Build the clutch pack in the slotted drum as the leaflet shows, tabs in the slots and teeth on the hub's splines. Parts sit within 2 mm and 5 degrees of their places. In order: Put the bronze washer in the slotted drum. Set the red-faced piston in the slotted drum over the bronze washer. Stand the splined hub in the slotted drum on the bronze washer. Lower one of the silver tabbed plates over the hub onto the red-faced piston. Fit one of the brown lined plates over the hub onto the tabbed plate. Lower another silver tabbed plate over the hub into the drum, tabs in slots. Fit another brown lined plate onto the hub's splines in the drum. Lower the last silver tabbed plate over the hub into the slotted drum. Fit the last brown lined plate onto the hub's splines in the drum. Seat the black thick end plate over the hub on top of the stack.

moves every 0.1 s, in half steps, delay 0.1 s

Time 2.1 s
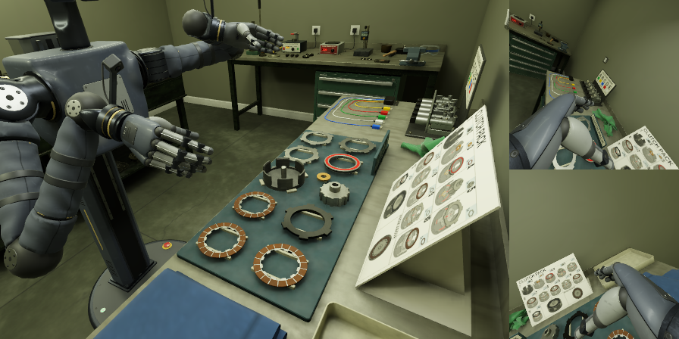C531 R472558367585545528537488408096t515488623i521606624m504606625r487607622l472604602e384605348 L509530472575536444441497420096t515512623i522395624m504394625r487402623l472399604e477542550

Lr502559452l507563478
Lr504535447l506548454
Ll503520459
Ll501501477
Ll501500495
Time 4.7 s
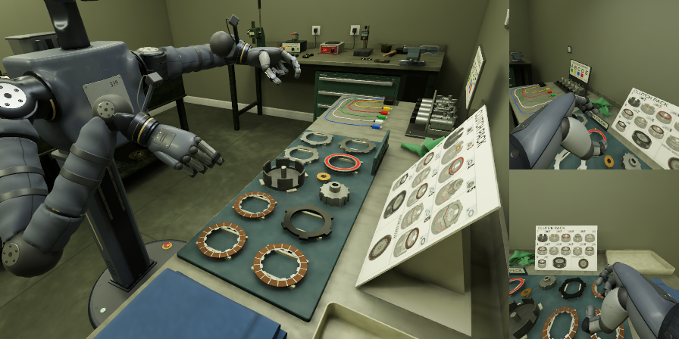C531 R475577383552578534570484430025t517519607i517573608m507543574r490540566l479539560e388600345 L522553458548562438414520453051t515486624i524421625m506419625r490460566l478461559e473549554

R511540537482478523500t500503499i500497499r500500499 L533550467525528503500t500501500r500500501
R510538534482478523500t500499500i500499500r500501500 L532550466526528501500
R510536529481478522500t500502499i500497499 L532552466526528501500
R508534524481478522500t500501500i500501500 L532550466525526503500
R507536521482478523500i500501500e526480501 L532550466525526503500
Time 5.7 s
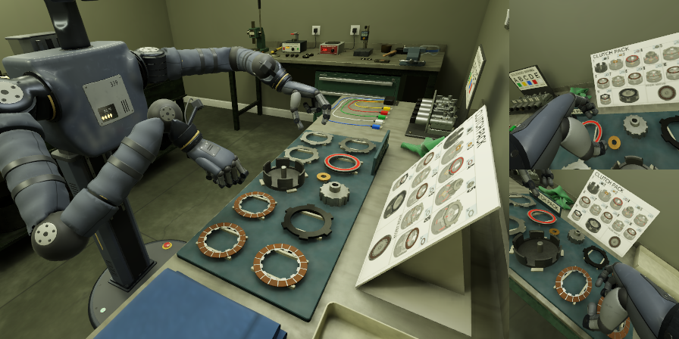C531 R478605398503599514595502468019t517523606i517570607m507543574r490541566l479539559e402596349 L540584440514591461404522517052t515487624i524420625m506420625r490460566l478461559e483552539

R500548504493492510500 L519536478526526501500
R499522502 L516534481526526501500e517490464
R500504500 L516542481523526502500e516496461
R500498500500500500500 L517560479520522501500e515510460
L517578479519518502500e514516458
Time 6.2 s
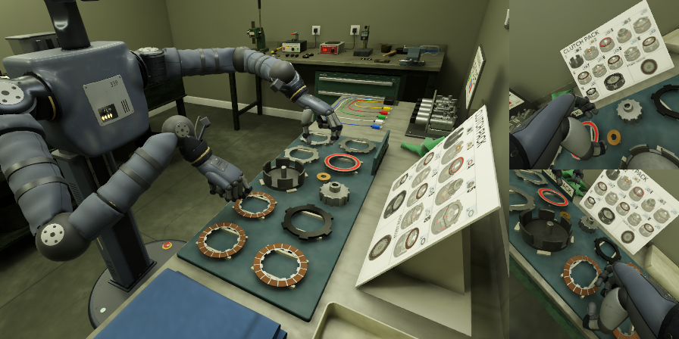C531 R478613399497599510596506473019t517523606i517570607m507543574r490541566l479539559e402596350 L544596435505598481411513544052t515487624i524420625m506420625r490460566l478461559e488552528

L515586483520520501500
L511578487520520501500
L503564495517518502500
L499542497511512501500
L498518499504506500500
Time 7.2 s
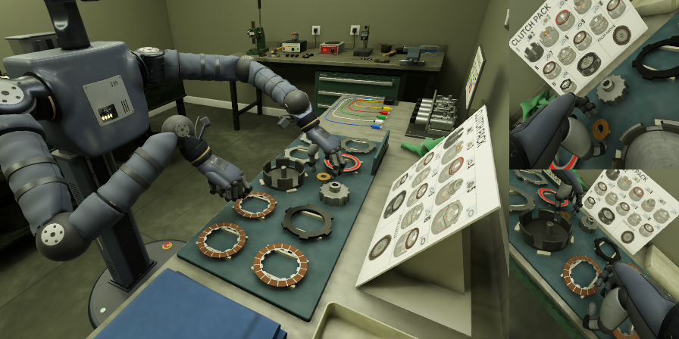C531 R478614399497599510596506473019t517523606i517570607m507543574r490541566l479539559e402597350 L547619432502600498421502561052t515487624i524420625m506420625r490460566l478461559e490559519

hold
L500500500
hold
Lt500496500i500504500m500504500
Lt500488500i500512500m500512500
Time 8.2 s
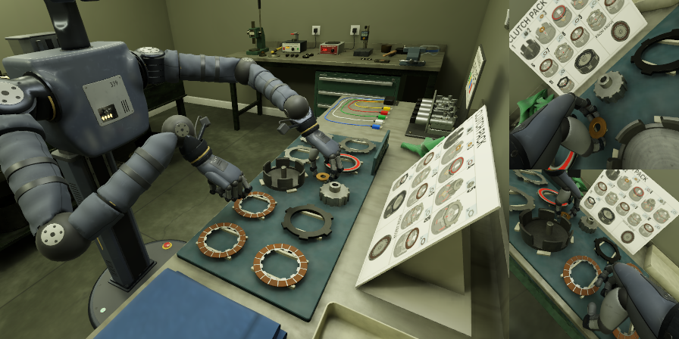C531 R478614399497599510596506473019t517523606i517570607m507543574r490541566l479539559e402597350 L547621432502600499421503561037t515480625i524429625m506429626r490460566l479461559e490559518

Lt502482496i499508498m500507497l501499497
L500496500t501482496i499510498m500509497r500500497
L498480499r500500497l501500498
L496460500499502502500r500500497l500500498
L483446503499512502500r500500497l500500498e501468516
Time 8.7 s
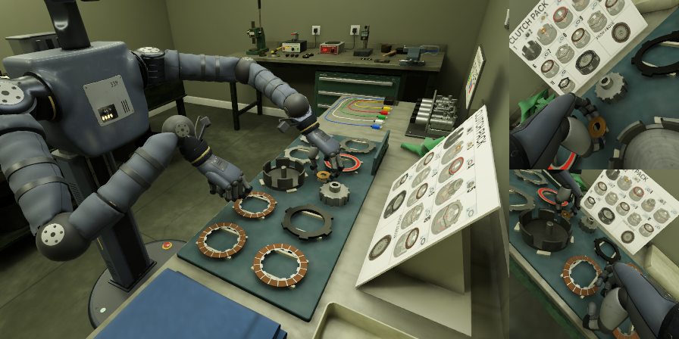C531 R479614399496599510596506473019t517523606i517570607m507543574r490541566l479539559e402597350 L547617432502600499421502562035t515479624i524429625m506429625r490460561l479460555e490558519

L463440502500524500500e497466530
Re500494496 L433460505500532500500r500499497l500499498
L407486509500534500500
L397500511500532500500
L403502509499530502500r500499498l500499498
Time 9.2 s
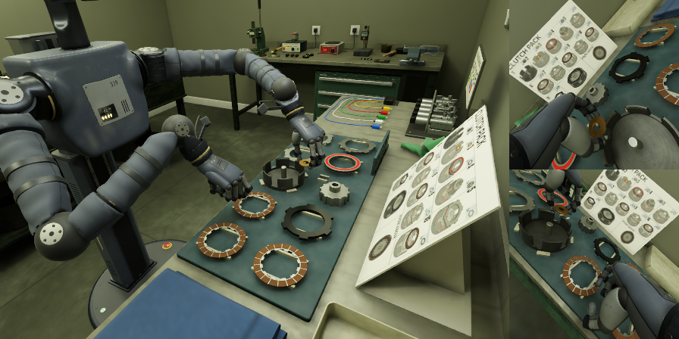C531 R479613399497599510596506473019t517523606i517570607m507543574r490541566l479539559e402596350 L528609434502600498441503581035t515479624i524429625m506430625r490459558l479459552e487553531

L429502506499524502500
L454506502501516503500
L478506500r499498499
hold
hold
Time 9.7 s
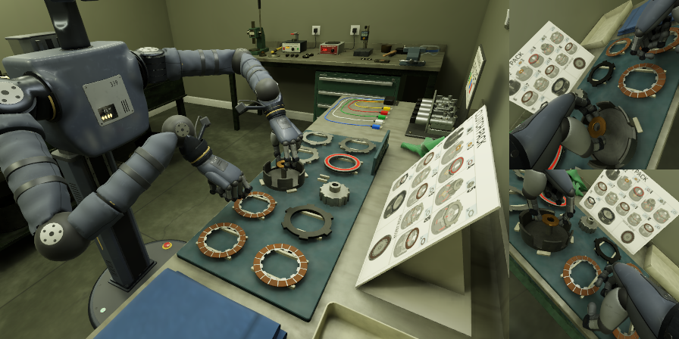C531 R479614399496599510596506473019t517523606i517570607m507543574r490541566l479539559e402596350 L517610435501600498451502587035t515479624i524429625m506430625r490457556l478458551e485554535

hold
L501510503499500502500
L501522503498500504500
L501530503500500504500
L502532501
L500534500
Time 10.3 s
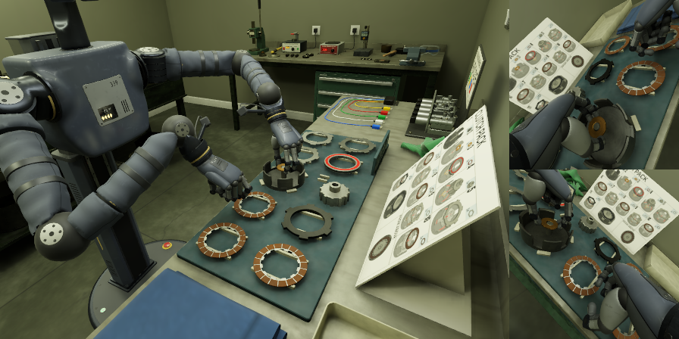C531 R479614399496599510596506473019t517523606i517570607m507543574r490541566l479539559e402596350 L517615436498600498451501587035t515479624i524429625m506429625r490457556l478458551e485556534

L498532499
L500518500
hold
L500500500
hold
Lt501487497i499507498m500506498
Lt500495500i500502500m500502500
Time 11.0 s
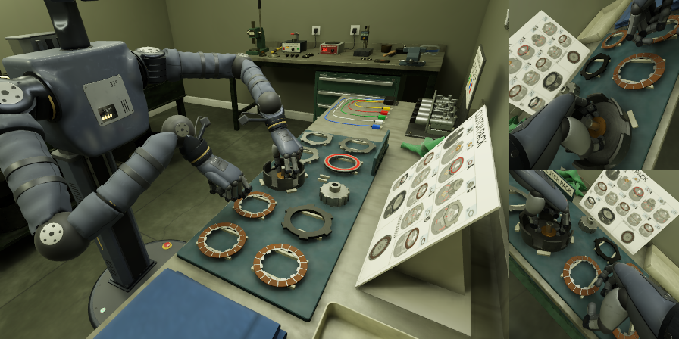C531 R478614399497599510596506473019t517523606i517570607m507543574r490541566l479539559e402596350 L517620435498600498451501587035t515479624i524429625m506429625r490457556l478458551e485558534

Lt500501500i500499500m500499500
Lt500502500i500498500m500498500
Lt500503500i500497500m500497500
Lt500504500i500496500m500496500
Lt500505500i500496500m500495500r500502504l500501504
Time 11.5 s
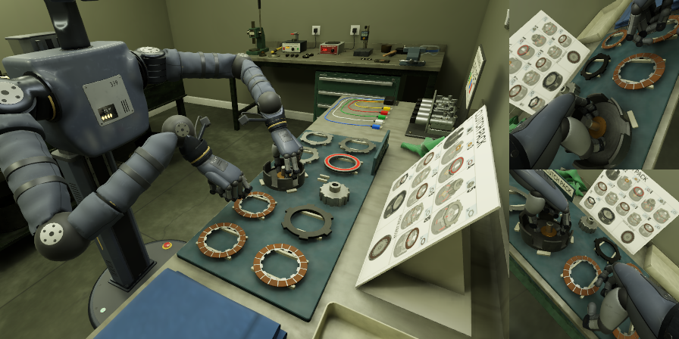C531 R479614399496599510596506473019t517523606i517570607m507543574r490541566l479539559e402596350 L517620435498600498451501587040t515481624i524426625m506426625r490457556l478458551e485558534

Lr500501504l500501503
Lt500503500i499498500r500502507l501502506
Lt500502500l500500503
Lr500500504l500500503
Lr500500502l500500502
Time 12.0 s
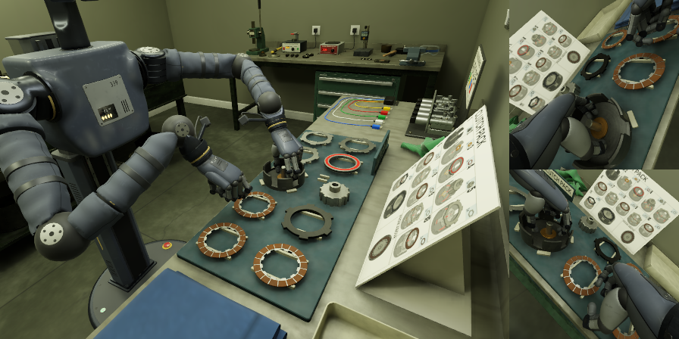C531 R479614399497599510596506473019t517523606i517570607m507543574r490541566l479539559e402596350 L517620435498600498451501587049t515486624i524422625m506422625r490459562l478460556e485558534

Lr500500502
hold
Lt500499500r500500502l501500501
L500496500t500496500i500504500m500504500l501501501
L500474500t500495500i500505500m500505500
L504450502t500495500i500505500m500505500
L524440514500492500500t500495500i500505500m500505500
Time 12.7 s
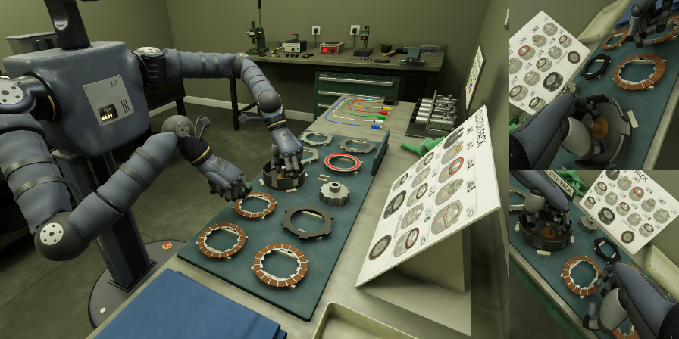C531 R479614399496599510596506473019t517523606i517570607m507543574r490541566l479539559e402596350 L517616436498600498451501587042t515483624i523426625m506426625r490460566l479461559e485556535

L547446527500482500500t500496500
L573466542500474500500t500496500e497478510
L590490552503468499500t500497499i500502499m500502499r500500499
L597502556503464499500t500490498i500505499m500505498r500500497l500499498
L595508552503464499500t500498500i500501500m500501500r500500499l500499500
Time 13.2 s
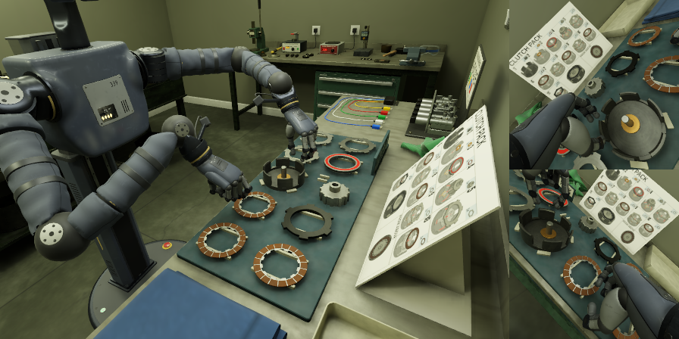C531 R478614399497599510596506473019t517523606i517570607m507543574r490541566l479539559e402596350 L535607446499600499434500575031t515477624i523431625m506431625r490460566l479461559e484552537

L589518550503466499500t500494499i500503500m500502500r500500499l500500499
L580528545503468499500t500504501i500497501m501497501r500500502l500500501
L556536531501480498500
L530538517501492498500r500500501
L510526507
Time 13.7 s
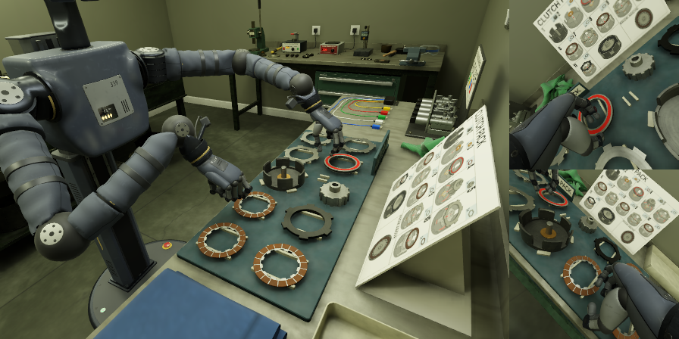C531 R479614399496599510596506473019t517523606i517570607m507543574r490541566l479539559e402596350 L555614457499600500417499556030t515475624i523431626m507431625r490460566l478460559e486555533

hold
L498500499
hold
hold
hold
L500514500e501498498
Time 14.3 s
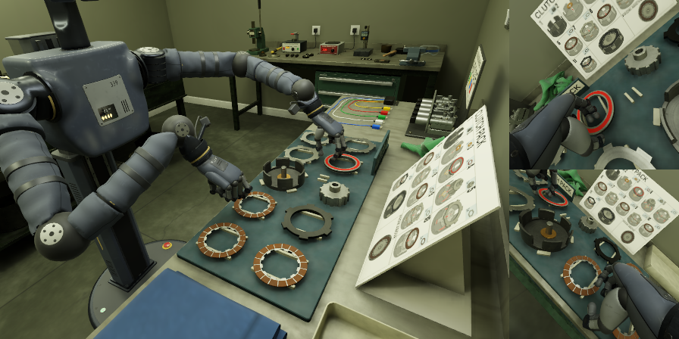C531 R479614399496599510596506473019t517523606i517570607m507543574r490541566l479539559e402596350 L555616457500600500417500555031t515476624i523430626m507430625r490460566l478460559e486556533

L502528501499498497500
L502522501
L500508500500500500500
hold
hold
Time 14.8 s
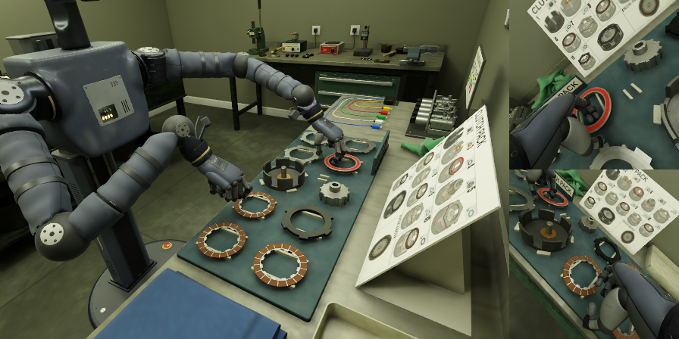C531 R479614399496599510596506473019t517523606i517570607m507543574r490541566l479539559e402596350 L556620457500600500416500555031t515476624i523430626m507430625r490460566l478460559e486557532

hold
hold
Lt500495500i500506500m500504500
hold
Lt500495500i500506499m500505500
Lt500496500i500506499m500505500
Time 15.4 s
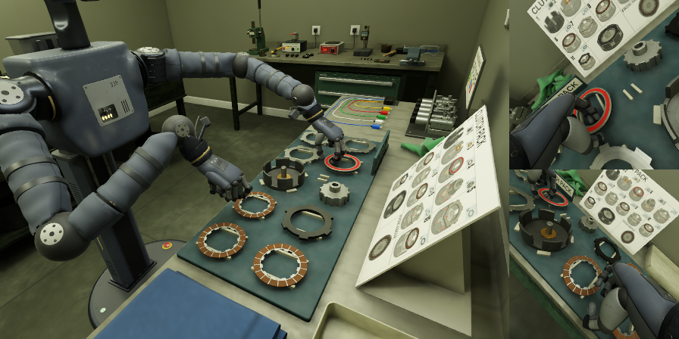C531 R479614399497599510596506473019t517523606i517570607m507543574r490541566l479539559e402596350 L556620457500600500416500555023t515472624i523435626m507434625r490460566l478460559e486557532

Lt500496500i500506500m500505500
Li500504500m500505500
Lt500499500i500499500m500505500
Lt500501500m500505500
Lt500490497i499506498m499503498r500500499
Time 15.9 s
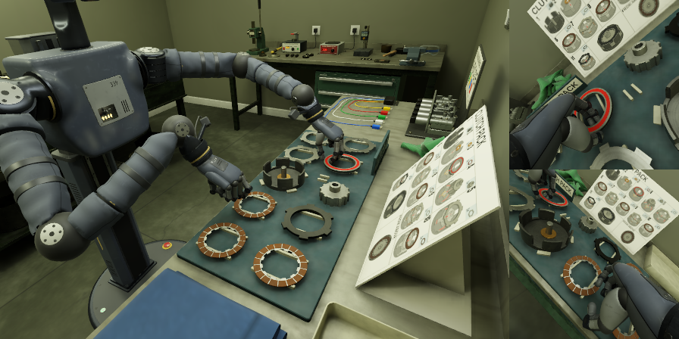C531 R479614399497599510596506473019t517523606i517570607m507543574r490541566l479539559e402596350 L556620457501600500416501555015t515470625i524439625m507440626r490460566l478460559e486557532

L500498500t502480494i499511497m499506496r500500497l501500498
L497488501495500496500t501483495i499508498m499504497
L497476501492500489500t502483495i499508498m500506497r500500497l501499497
L496470503492500485500t502483494i498509497m499508497r500500497
L496472503492500485500i498511496m499509496l501500498
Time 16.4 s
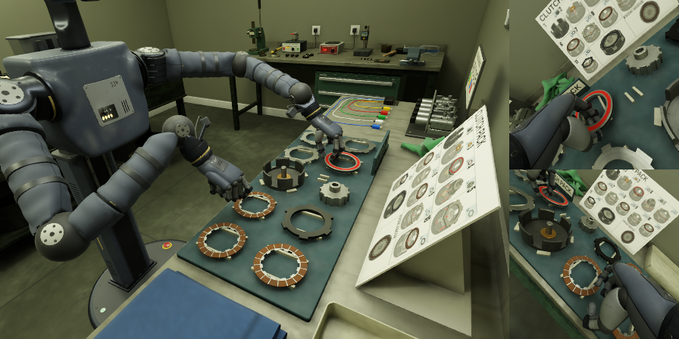C531 R479614399496599510596506473019t517523606i517570607m507543574r490541566l479539559e402596350 L555616457507600496417508555012t515466624i524440626m507439625r490460562l479460556e484556536

L497482501494500490500t502483494i498512496m499510495r500500497l500500498
L498492499t502481493i498513495m500511495l500500498
Lt503478492i498514495m500512494r500499497l500500498
Lr500499497l500499498
L497496501500502500500l500499498
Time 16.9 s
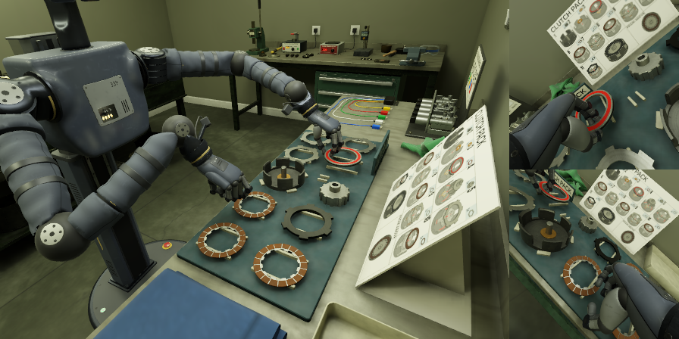C531 R479614399496599510596506473019t517523606i517570607m507543574r490541566l479539559e402596350 L555614457511599493417513554011t515466624i524441626m507440625r490459558l479459553e483556539

L479488497500506500500t503478491r500499498l500499498
L458480491501514503500
L431470482501522503500
L408464478500528504500r499499499
L395472474502532505500
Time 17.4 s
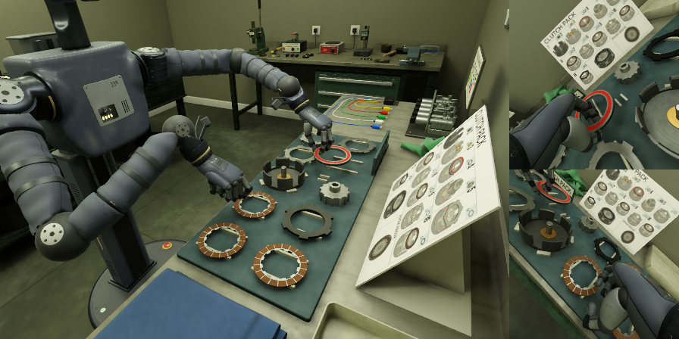C531 R479614399496599510596506473019t517523606i517570607m507543574r490541566l479539559e402596350 L541608454508599492426511567011t515466623i524441626m507439625r490458556l478458551e480553544

L391484472502536505500e487484523
L391494472502536505500
L396498472502534505500
L419504479500524504500
L449506486500516504500
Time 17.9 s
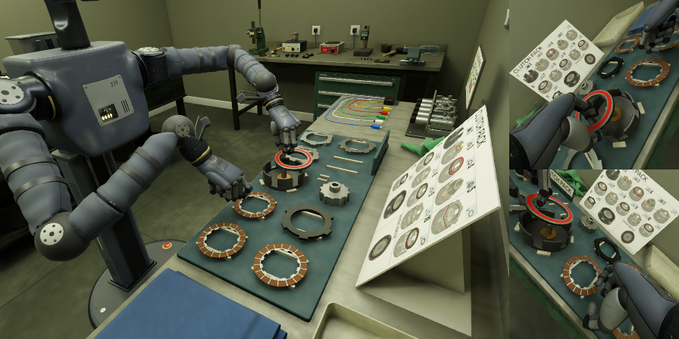C531 R478614399496599510596506473019t517523606i517570607m507543574r490541566l479539559e402596350 L514606447502600492448508585011t515466623i524441626m507439625r490458556l478458551e478552548

L477506493
L492502498t504479492i497514494r500499500
hold
hold
L501510498499500502500
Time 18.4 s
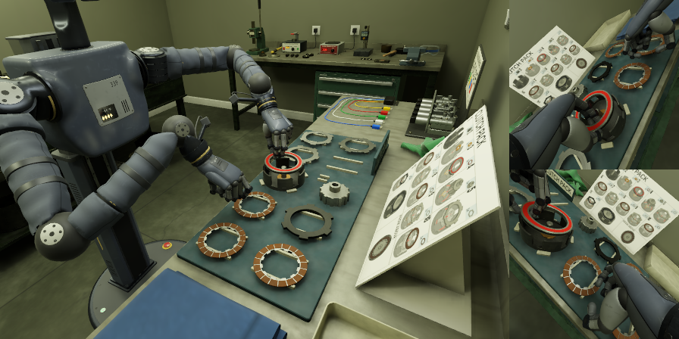C531 R479614399496599510596506473019t517523606i517570607m507543574r490541566l479539559e402596350 L511607447500600493451506587011t516466624i523441625m507440625r490457556l478458551e478552548

L503524499501500503500
L500534500
L500534500
L500534500
L500530500
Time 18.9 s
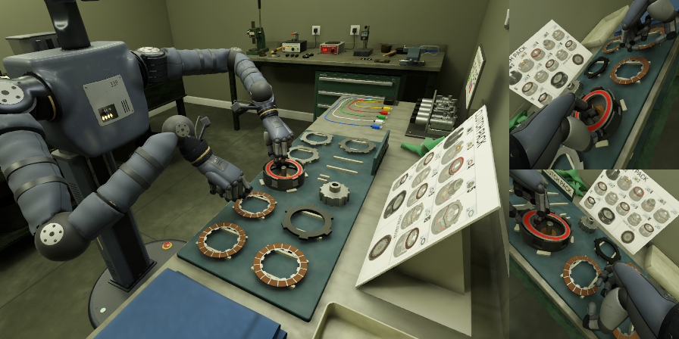C531 R479614399496599510596506473019t517523606i517570607m507543574r490541566l479539559e402596350 L511616446499600493451505587011t516466624i523441625m507440625r490457556l478458551e478555547

L500520500
hold
hold
hold
Lt501489497i499507498m499506498
Lt499500500i500501500m500501500
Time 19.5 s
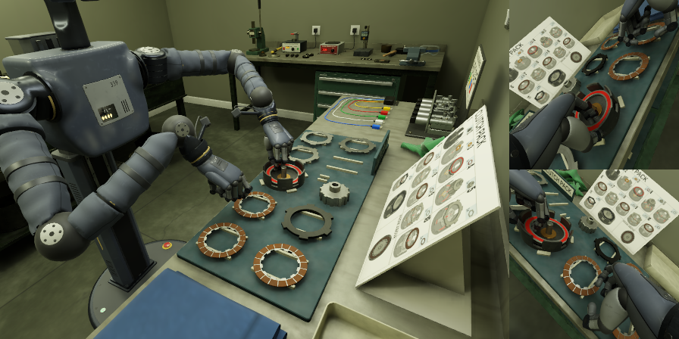C531 R479614399496599510596506473019t517523606i517570607m507543574r490541566l479539559e402596350 L511618446499600493451505587011t516466624i523441625m507440625r490457556l478458551e478556546

Lt500501500i500499500m500499500
Lt500502500i500497500m500497500
Lt501503499i500496499m500496499
hold
Lt500502500i500496500m500497500r500501502l500501501
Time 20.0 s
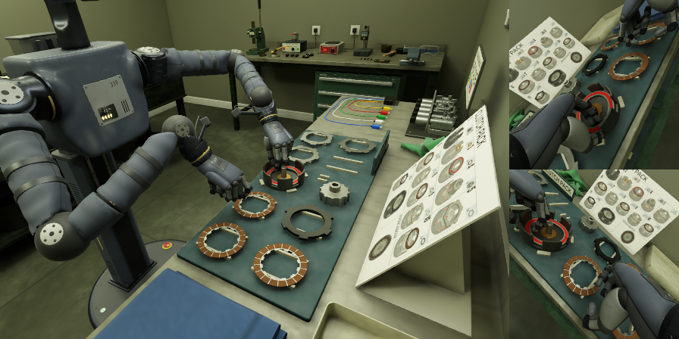C531 R479614399497599510596506473019t517523606i517570607m507543574r490541566l479539559e402596350 L511618446499600493451506587018t516470623i524437625m507436625r490457556l478458551e478556547

Lr500500503
Lm500498501l500501501
Lm500498500r500500502l501500502
Lr500501501
hold
Ll500500501
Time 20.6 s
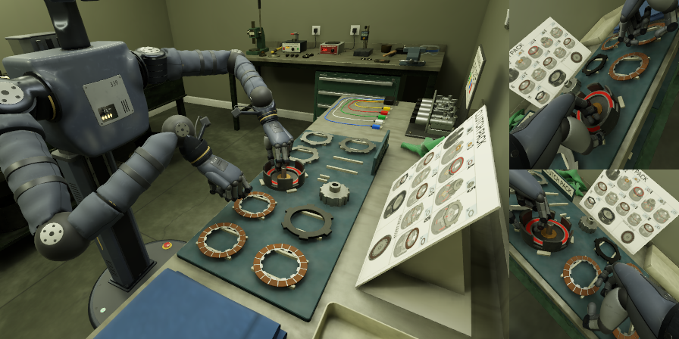C531 R479614399496599510596506473019t517523606i517570607m507543574r490541566l479539559e402596350 L511618446499600493451506587023t516472624i524434625m507434625r490458560l478459554e478556547

L498488499t500510500i500491500m499489500r500501503l500500502
L501468498m499486500r500502503
L513452486502498501500m499486500r500502504
L532444466502492501500t499504500i500497500m499491500r500501503l500500502e525476467
L550456446503486499500m500501501e536480444
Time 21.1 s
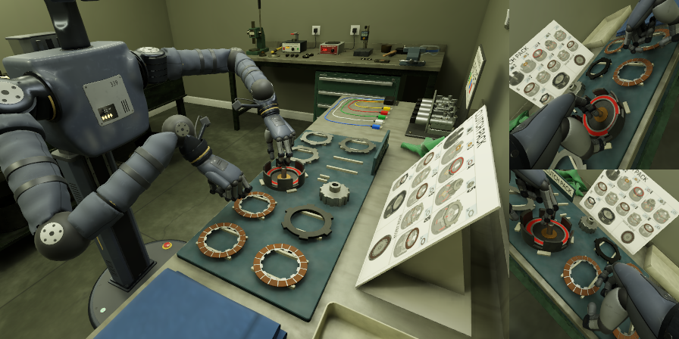C531 R478614399497599510596506473019t517523606i517570607m507543574r490541566l479539559e402596350 L514609443499600494449505586045t515481624i524425625m506419625r490460564l478459556e480553544

L565476434504484500500m500505501r500500502
L572492428504482500500l500500501
L573496426503480499500
L574494425503480499500l500500501
L574494425504482497500
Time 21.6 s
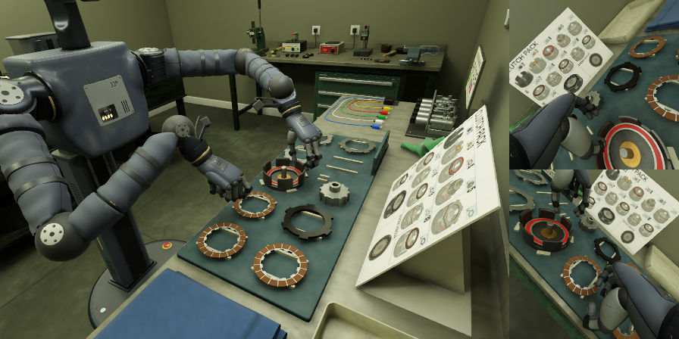C531 R479614399496599510596506472019t517523606i517570607m507543574r490541566l479539559e402596350 L533606424499600497435502576043t515482624i524424625m506424626r490460566l478459558e490552520

L572494428504480497500e518496393
L568496433504480497500l501501502e511494394
L555506446503484499500e503500410
L533524467l501501501e499512442
L516528485e498514472
